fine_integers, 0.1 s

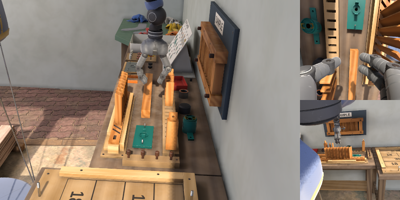R 868 -85 177, -2 1 -100, -100 0 2, 42, tips 0 -33 176, 15 31 178, -15 32 178. Base. Camera 909 -1468 698, -3 91 -41, 100 5 4
86778,-8479,17706,22149,-22195,-269,4155,0,-3267,17638,1517,3117,17767,-1517,3158,17784,0,0,0

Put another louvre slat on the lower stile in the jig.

90257,-4355,17329,23618,-20766,-153,4152,0,-3278,17635,1517,3150,17773,-1517,3120,17775,6,4,-4
